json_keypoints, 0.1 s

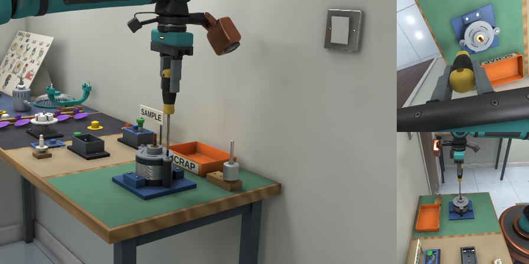R 647 -156 254, 0 1 -100, 43 90 1, 31. Camera -278 -803 442, 83 51 -25, 53 -85 4
{"arm": {"points": [646.9, -157.4, 374.4, 636.1, -179.6, 254.2, 658.4, -133.3, 254.6]}}

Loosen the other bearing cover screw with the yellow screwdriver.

{"arm": {"points": [646.5, -155.4, 375.1, 627.7, -165.4, 255.1, 665.4, -145.7, 255.1]}}
